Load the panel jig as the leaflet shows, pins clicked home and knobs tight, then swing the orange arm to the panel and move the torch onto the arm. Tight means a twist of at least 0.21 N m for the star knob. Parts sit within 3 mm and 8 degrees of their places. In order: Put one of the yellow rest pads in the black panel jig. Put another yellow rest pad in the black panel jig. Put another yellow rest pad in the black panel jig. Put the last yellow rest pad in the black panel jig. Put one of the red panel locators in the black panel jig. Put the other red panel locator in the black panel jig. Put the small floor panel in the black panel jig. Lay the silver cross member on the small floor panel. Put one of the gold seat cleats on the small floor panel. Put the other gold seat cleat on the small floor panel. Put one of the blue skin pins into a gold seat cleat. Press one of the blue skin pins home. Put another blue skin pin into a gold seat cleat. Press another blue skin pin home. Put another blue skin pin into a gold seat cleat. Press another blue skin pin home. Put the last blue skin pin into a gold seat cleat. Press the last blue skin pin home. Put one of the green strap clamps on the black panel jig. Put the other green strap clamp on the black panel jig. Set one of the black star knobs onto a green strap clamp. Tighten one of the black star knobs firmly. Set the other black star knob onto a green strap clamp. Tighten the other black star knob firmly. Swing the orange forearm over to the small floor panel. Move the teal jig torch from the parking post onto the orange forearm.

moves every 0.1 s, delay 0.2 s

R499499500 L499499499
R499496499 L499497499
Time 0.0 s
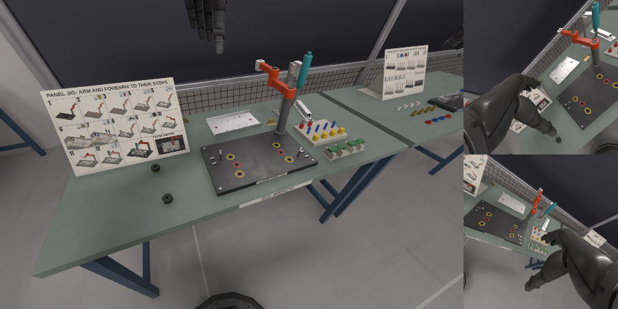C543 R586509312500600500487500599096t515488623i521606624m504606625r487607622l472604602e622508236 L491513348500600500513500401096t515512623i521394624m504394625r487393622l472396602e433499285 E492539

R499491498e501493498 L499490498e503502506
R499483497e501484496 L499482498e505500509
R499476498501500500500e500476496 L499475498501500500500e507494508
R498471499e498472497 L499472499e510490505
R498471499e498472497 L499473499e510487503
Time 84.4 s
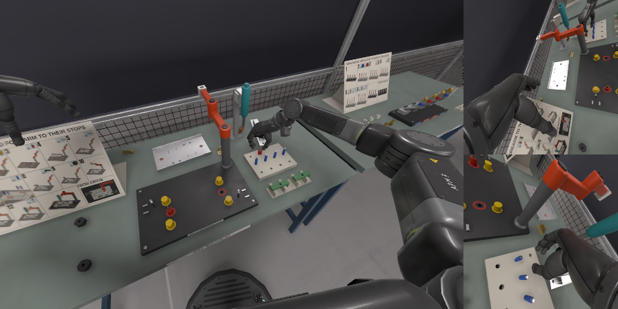C547 R529624382499600500407500536028t515526625i524568626m506569625r490540566l479540559e595565311 L391558331500600500455500411096t515512623i521394624m504394625r487393622l472396602e362551247 E491547

R507511510
R503510502
hold
hold
hold
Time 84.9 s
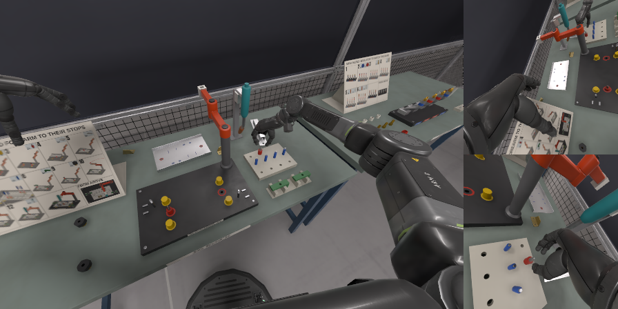C547 R533628389500600500407500536028t515526625i524568626m506569625r490540566l479540559e589568314 L391558331500600500455500411096t515512623i521394624m504394625r487393622l472396602e362551247 E491547

hold
R500509499
R500519499
R500525499
R500524499
R501520499
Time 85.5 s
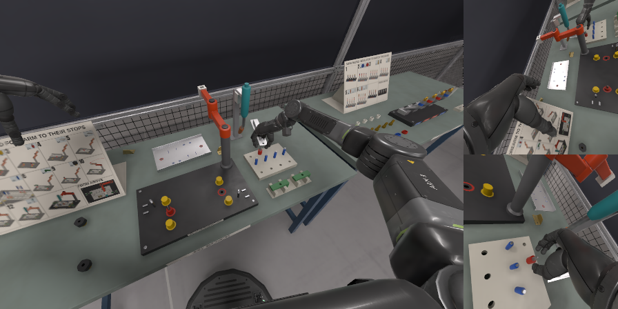C547 R533633389500600500407500536028t515526625i524568626m506569625r490540566l479540559e588570314 L391558331500600500455500411096t515512623i521394624m504394625r487393622l472396602e362551247 E491547

R501514499
R501506499
hold
R501499499
Rt500504500i500497500m500497500
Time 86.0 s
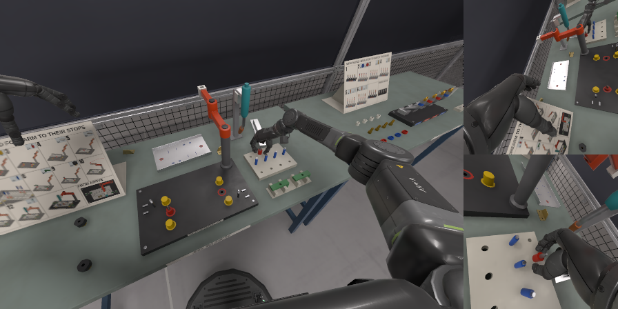C547 R533641389500600500407500536028t515526625i524568626m506569625r490540566l479540559e586575314 L391558331500600500455500411096t515512623i521394624m504394625r487393622l472396602e362551247 E491547

Rt500506500i500494500m500495500
Rm500495500
Rt500505500i500494500m500495500
Rt500505500i500494500m500495500
Rt500505500i500494500m500495500
Rt500502499i499498499m500499499
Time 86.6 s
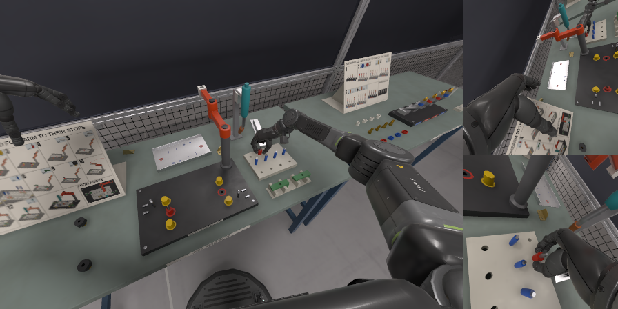C547 R533641389500600500407500536016t515531625i524562626m506563625r490540566l479540559e586575314 L391558331500600500455500411096t515512623i521394624m504394625r487393622l472396602e362551247 E491547

Rt501508497i499496498m500497498r500500499
Rt502515495i498494497m500495497r500500497l500500497
Rt502518494i498492497m499493497l501500497
Rr500500497
Rt502515495i499491497r500500497l501501498
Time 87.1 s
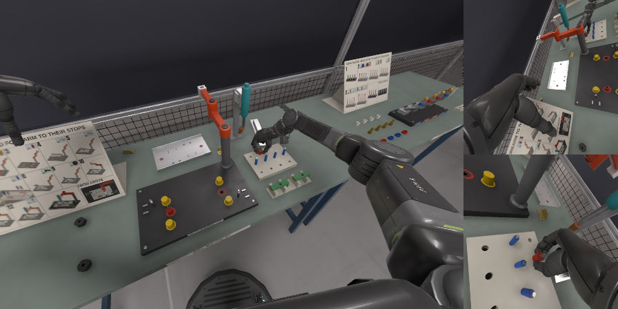C547 R533641389500600500407500536012t515533624i524560625m507561625r490540565l479540558e586575314 L391558331500600500455500411096t515512623i521394624m504394625r487393622l472396602e362551247 E491547

Rl500500498
Rr500500497l500500498
Rl500500498
Rr500501497l500501498
R501497499
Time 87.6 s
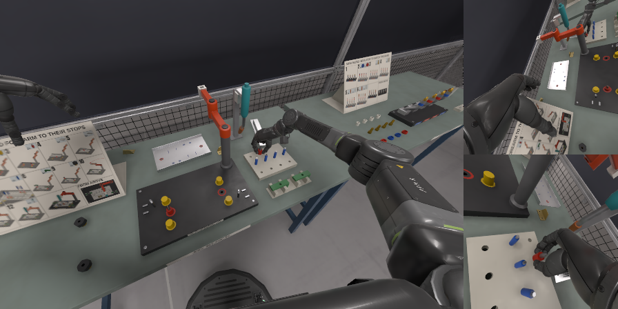C547 R533641389500600500407500536011t515534624i525560625m506561625r490540560l479540554e586575314 L391558331500600500455500411096t515512623i521394624m504394625r487393622l472396602e362551247 E491547

R501495499
R500488499t501515495r500501499l500501498
R500479499e506486501
R499470491500501500500e515481499
R496465478500502500500t502515495r499501499
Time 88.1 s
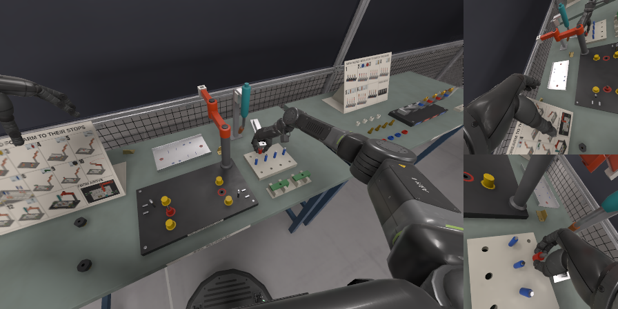C547 R532638389500600500407500536011t515534624i525560625m506561625r490541557l478541552e586574314 L391558331500600500455500411096t515512623i521394624m504394625r487393622l472396602e362551247 E491547

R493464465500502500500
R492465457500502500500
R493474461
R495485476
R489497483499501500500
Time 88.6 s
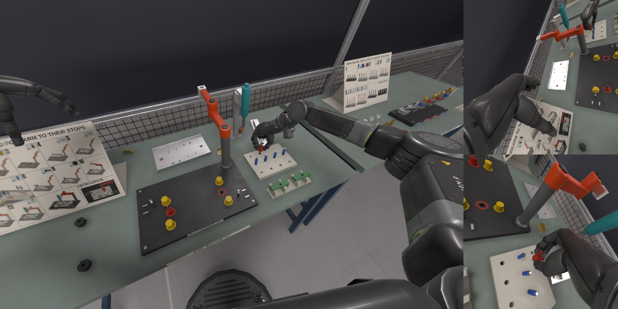C547 R529621375500600501408500539011t515534624i525560625m506561625r490542556l478542551e599564309 L391558330500600500455500411096t515512623i521394624m504394625r487393622l472396602e362551247 E491547

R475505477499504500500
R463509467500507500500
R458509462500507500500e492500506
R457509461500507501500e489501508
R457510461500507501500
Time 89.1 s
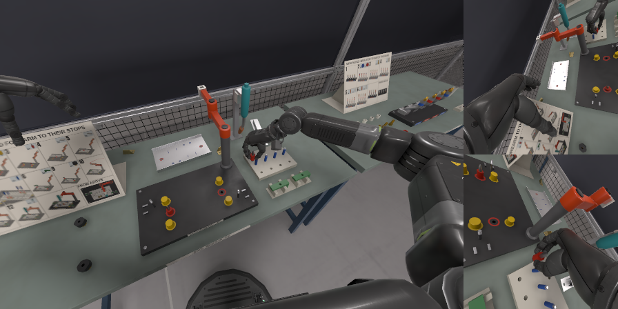C547 R518622362501600500411501545011t515534624i525560625m506561625r490542556l478542551e602563307 L391558331500600500455500411096t515512623i521394624m504394625r487393622l472396602e362551247 E491547

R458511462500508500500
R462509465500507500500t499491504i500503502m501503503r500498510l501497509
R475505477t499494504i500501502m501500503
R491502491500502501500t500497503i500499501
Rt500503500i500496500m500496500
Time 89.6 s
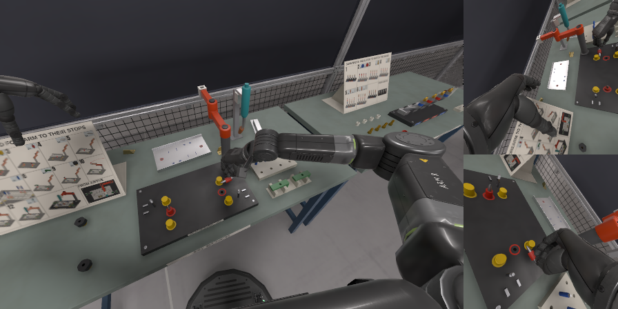C547 R497628344500600500416500555000t515541623i523555625m506556624r490541561l479539555e594567312 L391558331500600500455500411096t515512623i521394624m504394625r487393622l472396602e362551247 E491547

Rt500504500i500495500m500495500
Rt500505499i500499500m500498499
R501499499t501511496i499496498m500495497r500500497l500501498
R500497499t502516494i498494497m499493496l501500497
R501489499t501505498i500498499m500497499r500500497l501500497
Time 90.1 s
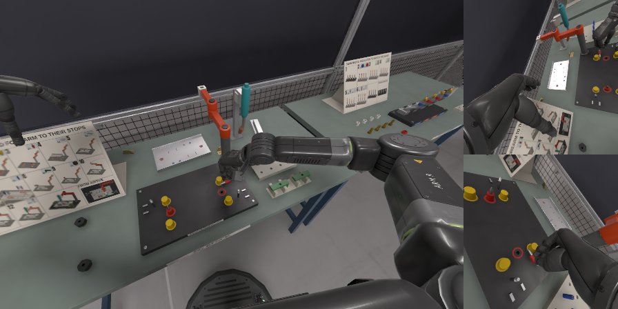C547 R496628343500600500417500556000t515542624i524552625m506552625r490540566l479539560e593568313 L391558331500600500455500411096t515512623i521394624m504394625r487393622l472396602e362551247 E491547

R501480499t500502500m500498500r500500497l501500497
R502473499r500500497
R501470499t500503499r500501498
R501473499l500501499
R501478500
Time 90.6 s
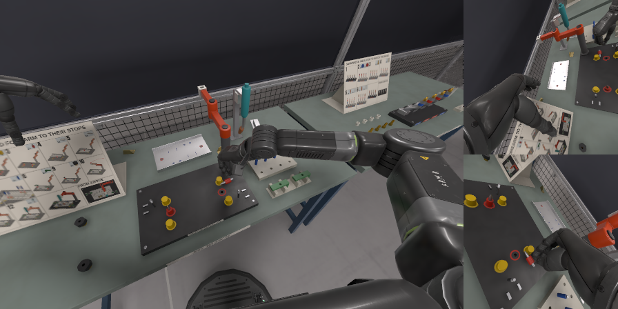C547 R496620343500600500417500556000t515543624i524552625m507552625r490540561l479539555e593565313 L391558331500600500455500411096t515512623i521394624m504394625r487393622l472396602e362551247 E491547

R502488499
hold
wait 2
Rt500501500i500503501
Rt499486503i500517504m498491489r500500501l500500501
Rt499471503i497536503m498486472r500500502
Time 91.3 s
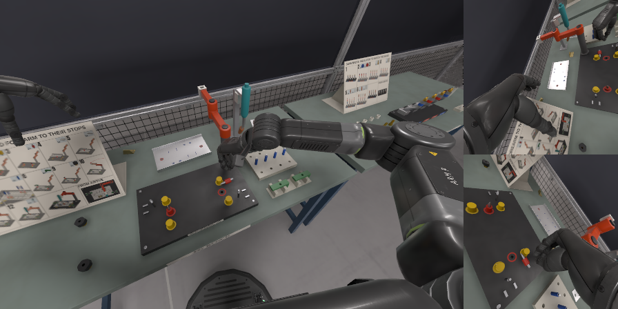C547 R496613343500600500417500556000t515543624i524552625m507552625r490541560l479540554e594561313 L391558331500600500455500411096t515512623i521394624m504394625r487393622l472396602e362551247 E491547

Rt497452499i494544499m500491458r500499504l500500502
Rt501462498i492530497m501500465r500499505
Rt502475496i495519495r500499503l500500502
Rt502488497i497508497r500500502
Rm500502497l500500502
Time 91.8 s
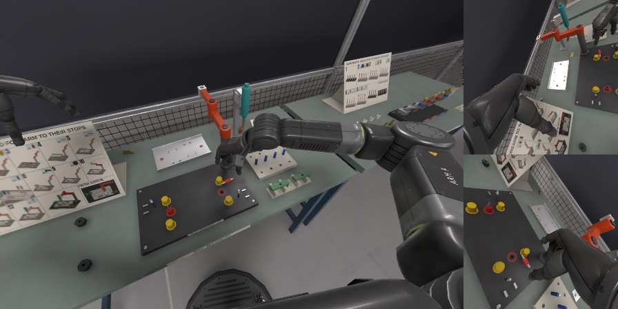C547 R496613343500600500417500556054t513500626i519597627m505540583r490540564l478540556e594561313 L391558331500600500455500411096t515512623i521394624m504394625r487393622l472396602e362551247 E491547

Rm500502497
hold
Rt499506501i499499500l501499501
R500506500507506497500t500512501i499493500
R498514501515513493500t500516501i500490500
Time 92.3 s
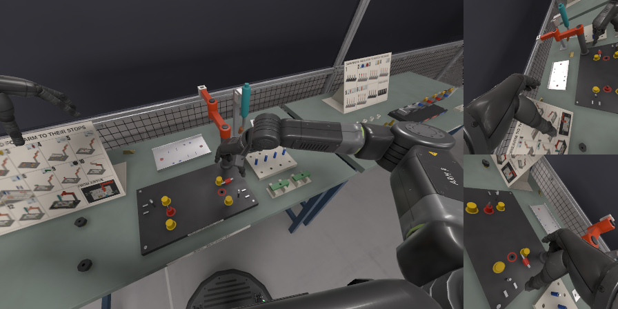C547 R496613343500600500417500556070t515488623i516602625m506544575r490540566l478540559e594561313 L391558331500600500455500411096t515512623i521394624m504394625r487393622l472396602e362551247 E491547

R495519501520518489500t500513500i500492499
R494520502521520486500t500512500i500491499
R493521503519520483500t500514500i500488500e446515517
R492522505516520479500t500513500i500487500e436513516
R493521505512519478500t500511500i500487500e434513511
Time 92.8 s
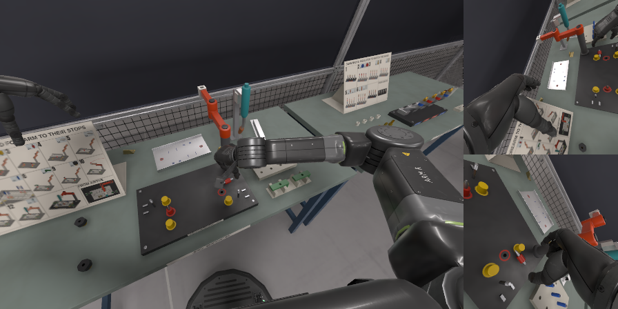C547 R495620345516596521431496572044t515507624i515589625m506544574r490540566l479539559e584567317 L391558331500600500455500411096t515512623i521394624m504394625r487393622l472396602e362551247 E491547

R494521504508518479500t500501500i500497500e439513505
R497519502505512486500t500497500i500499500e458511501
R500516500503505493500t500501500i500497500
R502510499501501498500t500504500
Rt500501500i500499500
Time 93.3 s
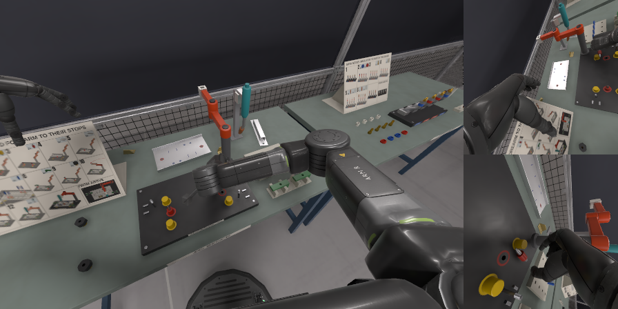C547 R493630348553580527455500589027t515518624i515576625m506544574r490540566l479539559e556573322 L391558331500600500455500411096t515512623i521394624m504394625r487393622l472396602e363551247 E491547

Rt500506499i500494499m500500499r500500499
Rt500501500i500499500m500499500r500500499
Rt500504500i500497500m500499500
Rt500499500i500501500m500500501r500500501
hold
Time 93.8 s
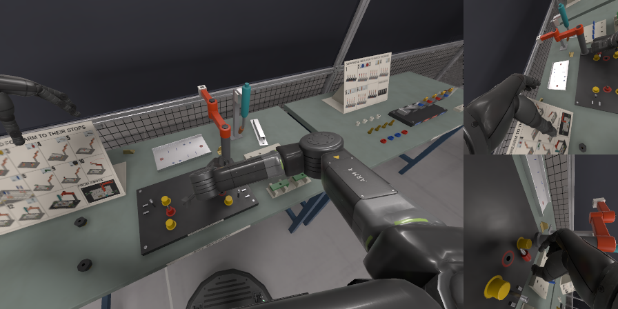C547 R493633348555579527455500590019t515523624i515570625m506543574r490540566l479539559e554575322 L392558331500600500455500411096t515512623i521394624m504394625r487393622l472396602e363551247 E491547

hold
hold
R502506500500499500500
R502512500r500500499
R502516499500499500500
R501516499
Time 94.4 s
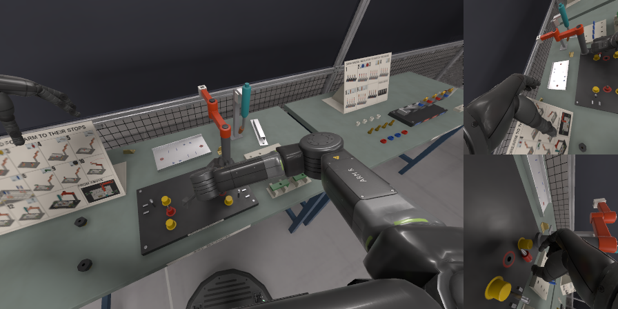C547 R493634348555579528455500589020t515522624i516571625m506543575r490540567l479539559e554575322 L392558331500600500455500411096t515512623i521394624m504394625r487393622l472396602e363551247 E491547

R501513499
R501508499
R501505499
R501502499
R501501499
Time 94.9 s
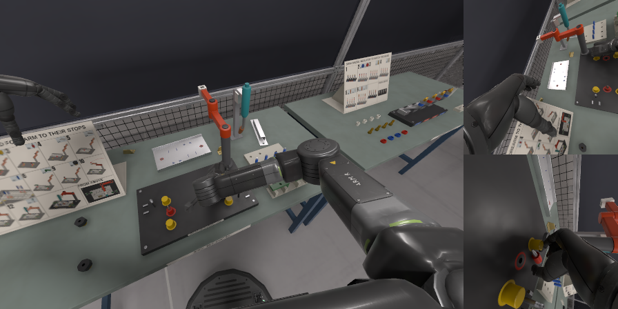C547 R493641348555579528454500589020t515522624i516571625m506543575r490540566l479539559e554579320 L392558331500600500455500411096t515512623i521394624m504394625r487393622l472396602e363551247 E491547

hold
Rt500504500i500497500
hold
hold
Rt500503500i500497500
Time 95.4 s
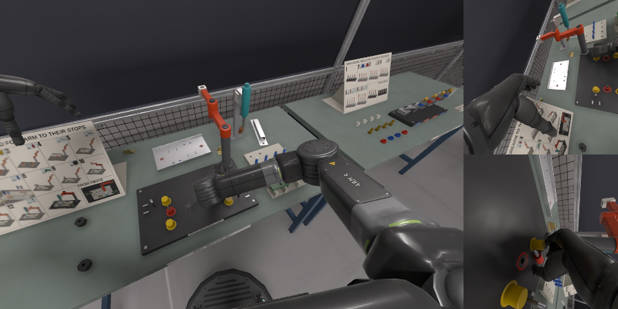C547 R493642348555579528454500589018t515524624i516570625m506543575r490540566l479539559e554579320 L392558331500600500455500411096t515512623i521394624m504394625r487393622l472396602e363551247 E491547

Rt500503500
Ri500497500
Rt500503500i500497500
Rt499503500i499501500
Ri499502500
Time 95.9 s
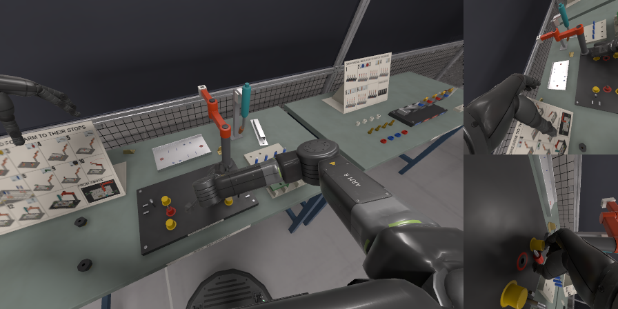C547 R493642348555579528454500589012t515528624i516567625m506543575r490540566l479539559e554579320 L392558331500600500455500411096t515512623i521394624m504394625r487393622l472396602e363551247 E491547

Rt500503500
Rt500503500
Rt500503500
Rt500503500
Rt500503500
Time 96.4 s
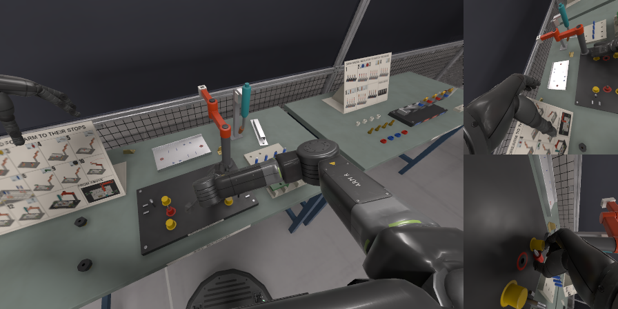C547 R493642348555579528454500589009t515532624i515568625m506543575r490540566l479539559e554579320 L392558331500600500455500411096t515512623i521394624m504394625r487393622l472396602e363551247 E491547

Rt500503500
Rt500504500
Rt501502499i501496499m500500499
Rt501507497i501491498m500500497r500501498l500500498
Rt502512495i502486496r500500497
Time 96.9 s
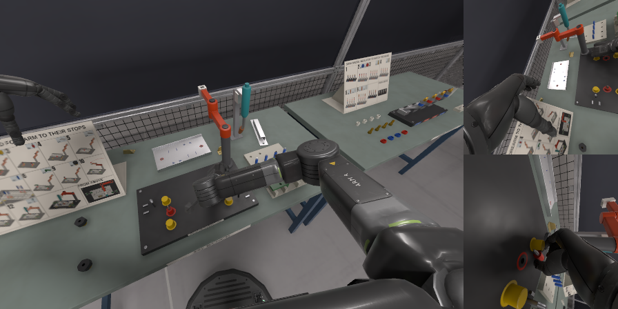C547 R493642348555579528454500589005t514536624i515568625m506543575r490540566l479539559e554579320 L391558331500600500455500411096t515512623i521394624m504394625r487393622l472396602e363551247 E491547

Ri501488497m500500497r500500497l501500497
Rm500500497r500500497
Rm500500497r500500497l501501498
Rm500500497r500500497l500500498
Rm500500497r500500497l500500498
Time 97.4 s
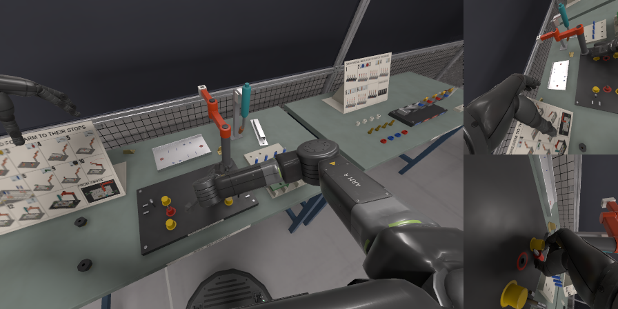C547 R493642348555579528454500589003t515536623i515566625m506544570r490540562l479539556e554579320 L392558331500600500455500411096t515512623i521394624m504394625r487393622l472396602e363551247 E491547

hold
Ri502489497m500500497r500501497l500501498
Re503512495
Rm500500497l500501498e507526488
R501499499e508535482
Rm500501498r499501499l500501499e506536480
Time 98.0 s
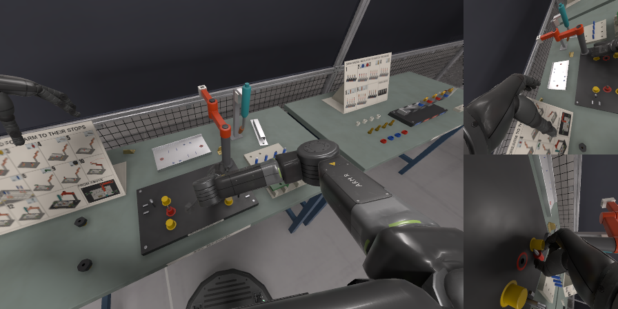C547 R493642348555579528454500589003t515536623i515566625m506544565r491541558l479540553e555581319 L392558331500600500455500411096t515512623i521394624m504394625r487393622l472396602e363551247 E491547

Re504535479
Re501534477
Rr500502499e499533475
Re497531474
Re496523480
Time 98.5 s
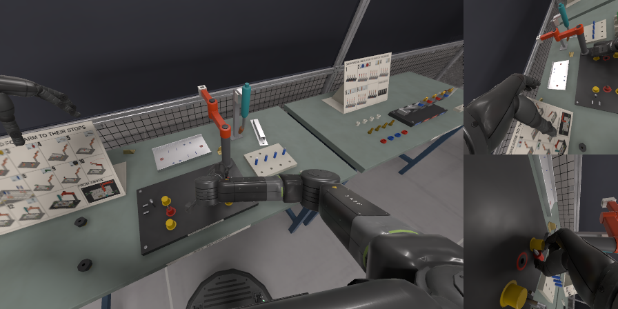C547 R493642348555579528454500589004t515536623i516566625m506545563r490542556l478541551e557599309 L391558331500600500455500411096t515512623i521394624m504394625r487393622l472396602e363551247 E491547

hold
hold
hold
R501496499
R501492499
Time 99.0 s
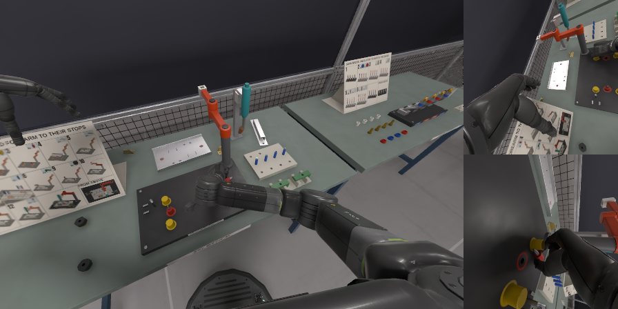C547 R493642348555579528454500589004t515537623i516566625m506545563r490543556l478541551e557608302 L391558331500600500455500411096t515512623i521394624m504394625r487393622l472396602e363551247 E491547

R501484499
R501477499501499502500
R502476497502494510500
R503480495503488519500
R505487492501484526500
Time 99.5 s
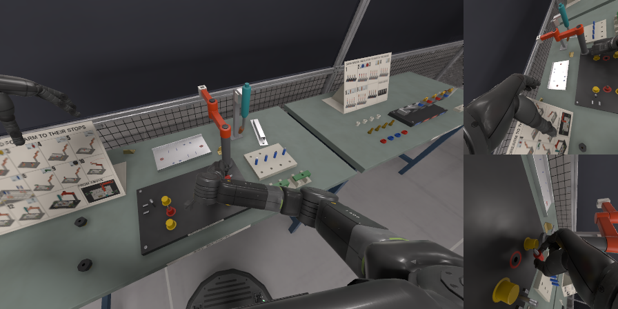C547 R493636348554579529454499589004t515537623i516566625m506545563r490543556l478541551e557606303 L391558331500600500455500411096t515512623i521394624m504394625r487393622l472396602e363551247 E491547

R505492492498481530500
R505496492493480531500e563493479
R504496493489480530500e558485482
R503497494484481528500t500510497i501488497e549478488
R503498495481481526500e540472496
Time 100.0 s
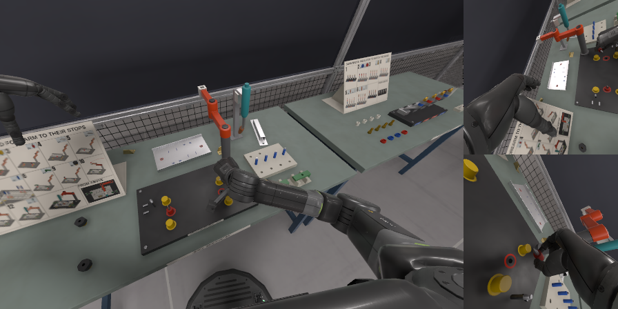C547 R493631345507593536437476574004t515537623i516566625m506545563r490543556l478541551e582606296 L392558331500600500455500411096t515512623i521394624m504394625r487393622l472396602e362551247 E491547

R503497498481484521500e530466507
R502497499483487515500
R501498500484488512500
R502499501483489510500
R502499502483490508500e495493509
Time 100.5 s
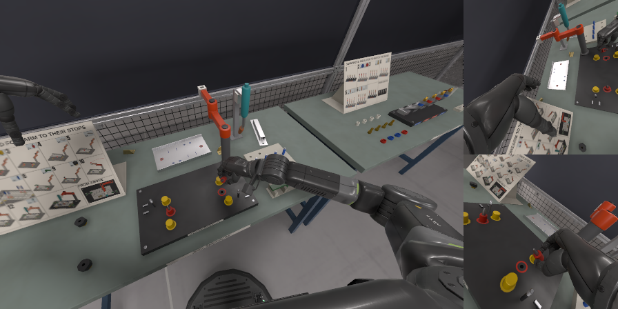C547 R491630341464593503427469561004t515536624i515565625m506545563r490543556l478541551e600592295 L391558331500600500455500411096t515512623i521394624m504394625r487393622l472396602e362551247 E491547

R500498501482489506500e488510503
R499499498480488505500
R498499498476485503500
R497501497472483501500
R496503497472483498500
